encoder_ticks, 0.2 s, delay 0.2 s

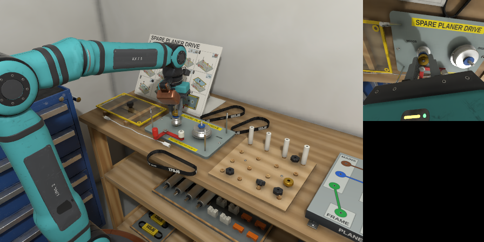R joints 11 -10 114 0 75 162, 542 -97 75, 0 0 -100, 12 -99 0, 25. Camera -297 -589 612, 75 42 -51, 46 -89 -5
2177,1940,3346,2046,2904,3892,25

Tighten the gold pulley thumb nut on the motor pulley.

2176,1940,3346,2046,2905,3848,39
